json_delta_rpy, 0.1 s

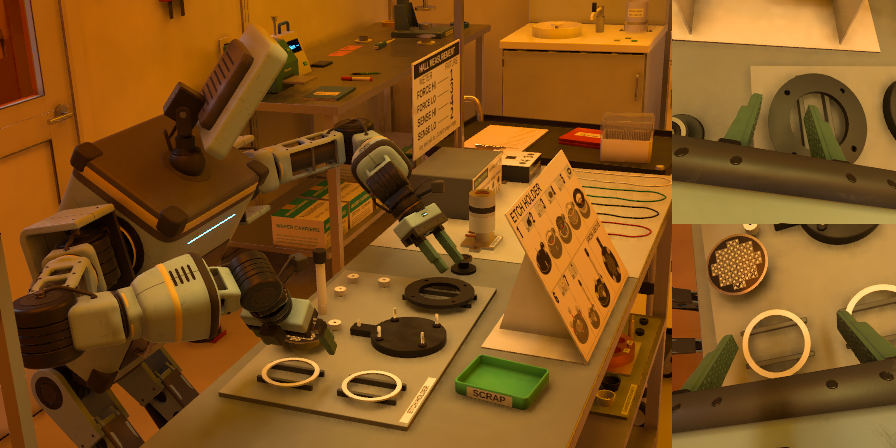R 455 -190 86, 0 62 -79, 100 2 1, 110. L 567 262 71, 70 -16 -70, -22 -97 0, 48. Base. Camera 1175 -1488 832, -42 84 -34, 90 43 -5

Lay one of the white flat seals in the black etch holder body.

{"right": {"position": {"x": -6.7, "y": -2.1, "z": -5.2}}}
